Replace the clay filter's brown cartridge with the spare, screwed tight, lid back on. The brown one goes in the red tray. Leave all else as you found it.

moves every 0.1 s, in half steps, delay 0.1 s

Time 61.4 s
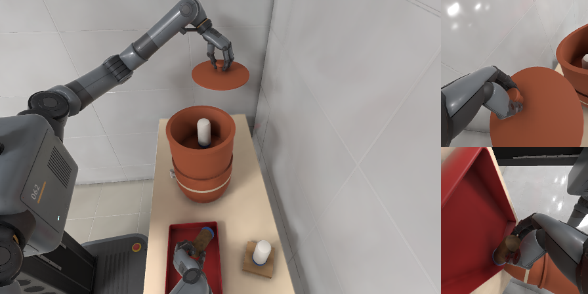C548 R482708321534560572409500542038t516520623i526576625m506573624r486542556e434635223 L504618468509600496409510541019t517471623i525435625m506436624r486442621e407617456

R492526483
R494528484t506538486i498478495m500482495
R493528486e491518500
R495530487e488524501
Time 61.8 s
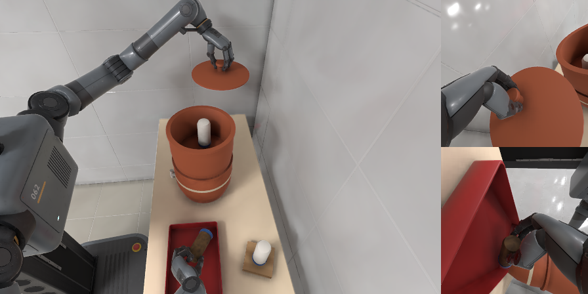C548 R481713318534559573409500542038t514520623i526576625m506575624r486542556e432638223 L504618468509600496409510541019t517471623i525435625m506436624r486442621e407617456

R496530489
R497522492t509537487
hold
hold
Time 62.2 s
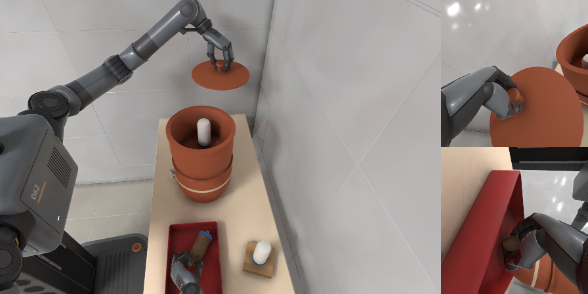C548 R480718317534559573409500542039t515520623i526576625m506574624r486542556e431641223 L504618468509600496409510541019t517471623i525435625m506436624r486442621e407617456

Rt508536488i498479495m500483496
hold
R499504497t503519496i499489498m500491499
Rt499500500i500499500m500499500
